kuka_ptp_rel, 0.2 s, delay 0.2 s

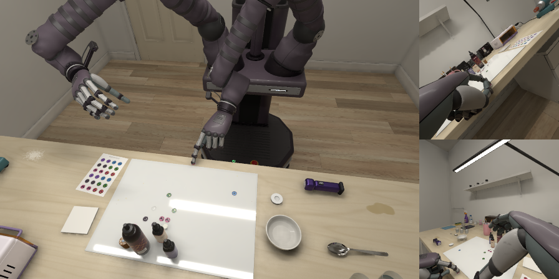R joints 6 37 -51 75 90 98 -78, 582 -372 943, 11 80 -59, 84 24 49, 114, tips 15 -24 137, 21 109 141, 4 109 141, -13 110 136, -28 111 118. L joints -45 51 -5 114 43 -38 -34, 549 -131 728, 33 -11 -94, -88 32 -34, 0, tips 34 -89 106, 29 -118 140, 5 -32 67, -8 -29 61, -21 -30 56. Torso joints 389. Camera 1041 -12 1338, -66 -15 -73, -18 98 -4

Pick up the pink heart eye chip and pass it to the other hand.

L: PTP_REL {A1 -1.62, A2 -2.39, A3 -0.39, A4 1.66, A5 2.20, A6 0.42, A7 -1.29}
L: SET_index({index_x -0.1, index_y -1.8, index_z -0.2})
